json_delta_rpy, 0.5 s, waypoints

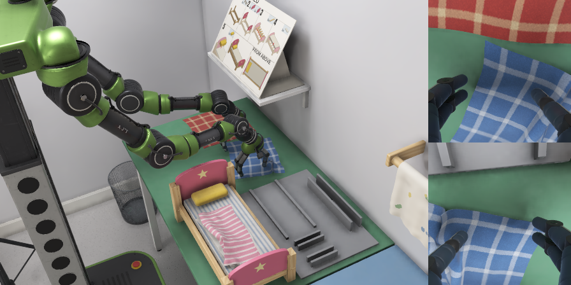R 663 -77 27, -5 0 -100, -100 -1 5, 89, tips 0 -53 146, 12 52 147, -12 53 146. L 677 97 26, -5 0 -100, 100 1 -5, 87, tips 0 53 146, 12 -52 147, -12 -52 147. Base. Camera 28 -1399 1292, 27 74 -61, 91 -40 -8

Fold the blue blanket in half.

{"right": {"position": {"x": -6.6, "y": -0.5, "z": -0.5}, "rotation": {"roll": 0.0, "pitch": 0.7, "yaw": 0.0}, "thumb": {"thumb_x": 0.0, "thumb_y": -0.2, "thumb_z": -0.1}, "index": {"index_x": 0.0, "index_y": 0.1, "index_z": 0.0}, "middle": {"middle_x": 0.0, "middle_y": -0.4, "middle_z": 0.0}}, "left": {"position": {"x": -5.5, "y": -0.3, "z": 0.0}, "rotation": {"roll": 0.0, "pitch": 0.3, "yaw": 0.0}, "thumb": {"thumb_x": 0.0, "thumb_y": -0.1, "thumb_z": 0.0}, "index": {"index_x": 0.0, "index_y": -0.2, "index_z": 0.1}, "middle": {"middle_x": 0.0, "middle_y": -0.2, "middle_z": 0.1}}, "base": {"forward": -0.4, "left": -0.7, "turn_left": 0.0}}
